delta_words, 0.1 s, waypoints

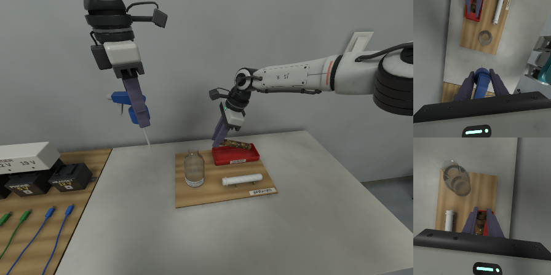R 35 404 458, -32 94 5, -9 -8 99, 26. L -164 211 332, 0 100 0, 51 0 -86, 44. Base. Head -7 40. Camera 537, 0 64 76, 100 0 0

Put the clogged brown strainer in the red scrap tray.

R right 18 down 58 away 20 tipaway 1 ccw 1 tipright 15 close 26 L right 1 tipaway 0 close 10 B500500500 E501500
